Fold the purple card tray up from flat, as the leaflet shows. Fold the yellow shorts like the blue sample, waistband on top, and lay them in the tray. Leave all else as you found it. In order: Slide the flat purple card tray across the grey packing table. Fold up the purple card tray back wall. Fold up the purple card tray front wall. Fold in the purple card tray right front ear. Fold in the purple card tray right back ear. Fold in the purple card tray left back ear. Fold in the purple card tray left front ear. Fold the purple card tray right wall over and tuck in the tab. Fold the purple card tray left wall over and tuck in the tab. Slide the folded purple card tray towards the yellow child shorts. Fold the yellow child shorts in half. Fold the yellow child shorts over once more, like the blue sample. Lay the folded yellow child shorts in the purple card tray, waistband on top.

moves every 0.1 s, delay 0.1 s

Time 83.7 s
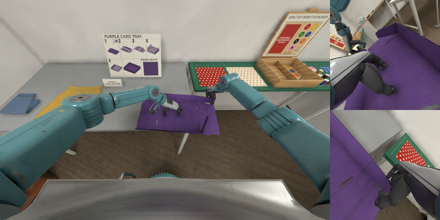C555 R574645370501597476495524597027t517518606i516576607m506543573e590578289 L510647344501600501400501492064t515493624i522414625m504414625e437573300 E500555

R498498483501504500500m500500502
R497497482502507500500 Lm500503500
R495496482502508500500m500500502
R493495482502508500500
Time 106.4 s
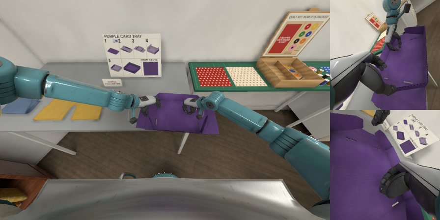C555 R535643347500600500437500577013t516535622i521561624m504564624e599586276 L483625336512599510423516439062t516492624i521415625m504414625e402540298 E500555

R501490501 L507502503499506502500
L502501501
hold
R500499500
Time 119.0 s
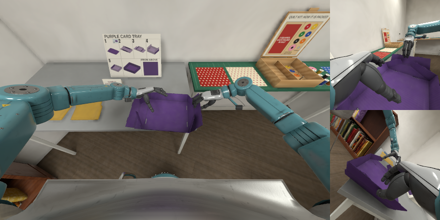C555 R547625343466594503406466507027t515526624i521567625m504567625e606579276 L490622348567569473441528424096t516512623i521394624m504394625e405562295 E500555

L490500500491489490500
L491501500491489490500
L491503500491489490500
L491505500491489490500
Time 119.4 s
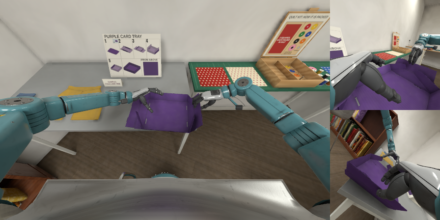C555 R547625343466594503406466507027t515526624i521567625m504567625e606579276 L487621348579557476456525413096t516512623i521394624m504394625e401566291 E500555

L492506499491489490500
L492507499491489490500
L492507499491489490500
L492507499492490490500
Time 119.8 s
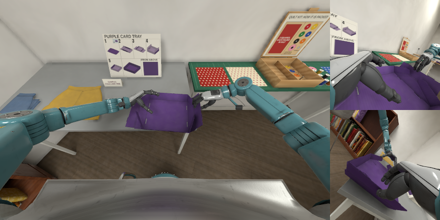C555 R547625343466594503406466507027t515526624i521567625m504567625e606579276 L484623348589542483474517405096t516512623i521394624m504394625e398573285 E500555

L493506499493491491500
L494505499494492493500
L496504499495494495500
hold
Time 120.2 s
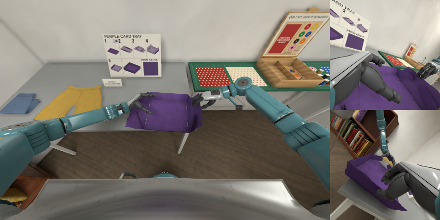C555 R547625343466594503406466507027t515526624i521567625m504567625e606579276 L482625348595529492488510401096t516512623i521394624m504394625e397579279 E500555

L500500500499499499500
hold
L500500500
hold
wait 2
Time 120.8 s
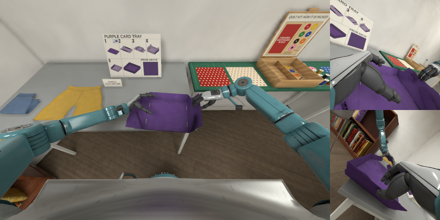C555 R547625343466594503406466507027t515526624i521567625m504567625e606579276 L481625348596528493490508401096t516512623i521394624m504394625e397581278 E500555

L501500499
hold
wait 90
L495500501
L490500501
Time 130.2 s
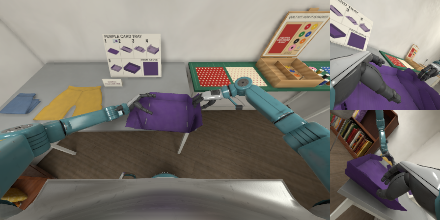C555 R547625343466594503406466507027t515526624i521567625m504567625e606579276 L481625348596528493490508401096t516512623i521394624m504394625e396581278 E500555

L485500502
L481500503500501500500
L478501503
L477501503
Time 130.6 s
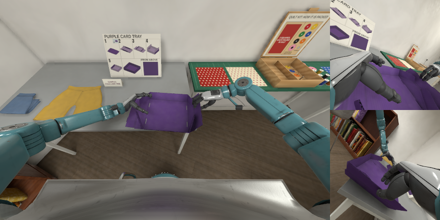C555 R547625343466594503406466507027t515526624i521567625m504567625e606579276 L473626349596528492489508401096t516512623i521394624m504394625e394578277 E500555

L477503503
L480504502
L485504502
L489503502
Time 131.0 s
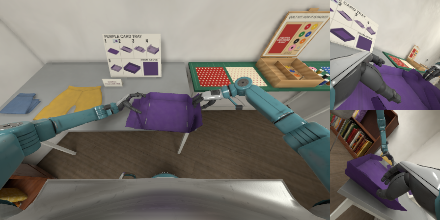C555 R547625343466594503406466507027t515526624i521567625m504567625e606579276 L465627350596528492489508401096t516512623i521394624m504394625e393577277 E500555

L494502501
hold
hold
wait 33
L499503499
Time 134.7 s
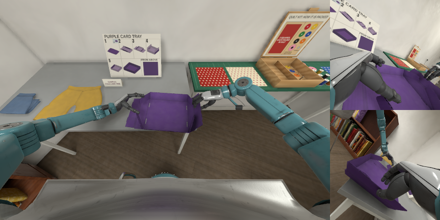C555 R547625343466594503406466507027t515526624i521567625m504567625e606579276 L463627350596528492489508401096t516512623i521394624m504394625e393577277 E500555

L499506499
L500507499
L501506498
L500505498
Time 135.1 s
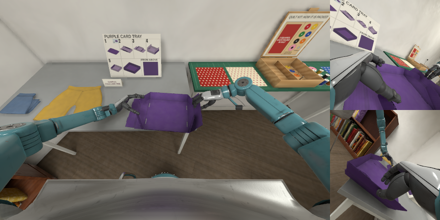C555 R547625343466594503406466507027t515526624i521567625m504567625e606579276 L463630349596528492489508401096t516512623i521394624m505394625e394578277 E500555

Lm499500500
hold
hold
hold
hold
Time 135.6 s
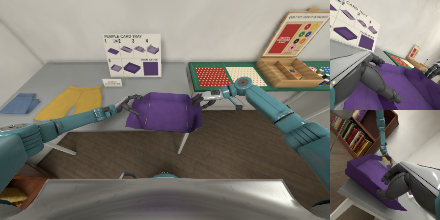C555 R547625343466594503406466507027t515525624i521567625m504567625e606579276 L463631349596528492489508401096t516512623i521394624m504394625e394579277 E500555

L500502500t500491502i500502501m499503501
L500504500501501500500t500486501i500508501m500509500
L501505500t500483501i500511501m500512500
Rt500501500 L501505500t499487500i500512500m500511500
L501505500t499494500i500511500m499512500
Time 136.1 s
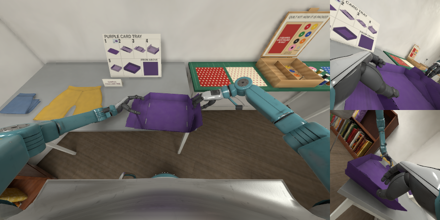C555 R547625343466594503406466507027t515525624i521567625m504567625e606579276 L463632349596528491488509401082t516500624i521402626m505402625e395579277 E500555

L500505500501500500500t499493500i500503500m499502500
L500506500t500480499i500511501m499506500
L500506499t501470496i500517499m500509499
L501506499t500480497i500515499m500509499
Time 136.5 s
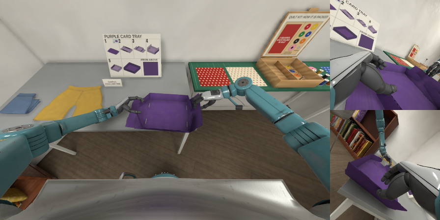C555 R547625343466594503406466507026t515526624i521567625m504567625e606579276 L463634349596528492488510401061t516488624i521412626m504411625e396581277 E500555

L500506500501500499500t500497500i500507499
L500505500t499511502i500497500m500501500
L500505500501501500500t499515503i500494501m499498501
L501506500t498513502i500493501m499497501
